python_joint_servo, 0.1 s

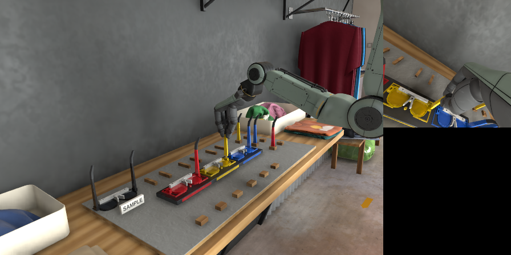R joints -14 1 111 0 -72 -1, 573 144 137, 6 1 -100, 97 25 7, 0, tips 20 45 148, 22 68 150, 8 54 75, -13 52 67. Torso joints 774. Base. Camera -265 715 436, 86 -44 -26, -47 -88 -5
arm.servo_j([-0.245, 0.021, 1.943, 0.006, -1.252, -0.013])
arm.gripper.move(0.000)
arm.move_thumb(0.020, 0.045, 0.148)
arm.move_index(0.022, 0.068, 0.150)
arm.move_middle(0.008, 0.054, 0.075)
arm.move_ring(-0.013, 0.052, 0.067)
torso.move(0.774)
base.move(0.000, 0.000, 0.000)

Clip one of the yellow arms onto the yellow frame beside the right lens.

arm.servo_j([-0.245, 0.018, 1.933, 0.006, -1.238, -0.013])
arm.move_thumb(0.022, 0.063, 0.142)
arm.move_index(0.025, 0.051, 0.143)
